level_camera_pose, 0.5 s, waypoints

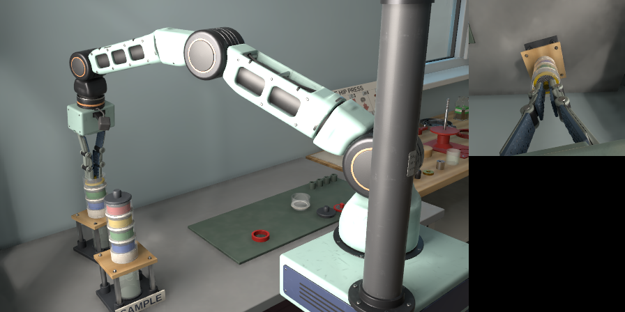R -372 432 1123, -13 98 12, -63 1 -78, 11. Base. Camera 1436, -1 34 94, 100 3 0
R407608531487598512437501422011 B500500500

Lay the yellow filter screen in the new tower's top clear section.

R407610531486598512436500423026
